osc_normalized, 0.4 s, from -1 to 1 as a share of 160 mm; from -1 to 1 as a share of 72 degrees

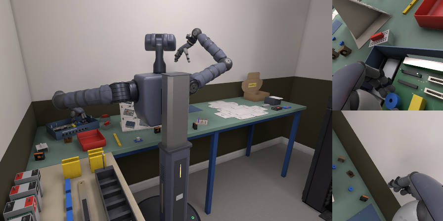R 359 -380 462, 0 0 -100, 91 42 0, 96, tips 15 -12 123, 21 106 124, 4 106 125, -13 107 122, -28 104 102. L 526 388 41, 0 0 -100, 40 92 0, 26, tips 16 -26 124, 25 -67 125, 6 -66 125, -10 -42 56, -22 -42 51. Base. Camera -876 536 547, 81 -51 -31, -53 -85 1

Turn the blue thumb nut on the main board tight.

[0.000, 0.000, 0.000, 0.000, 0.000, 0.000, -1.00, 0.000, 0.000, 0.000, 0.000, 0.000, 0.000, 0.000, 0.000, 0.000, 0.000, 0.000, 0.000, 0.000, 0.000, 0.000, 0.002, 0.000, -0.004, 0.000, 0.001, 0.648, 0.43, -0.007, 0.001, 0.000, -0.006, -0.005, 0.000, 0.000, -0.008, 0.000, 0.003, 0.003, 0.023, -0.004, 0.007, 0.020, 0.000, 0.000, 0.000]
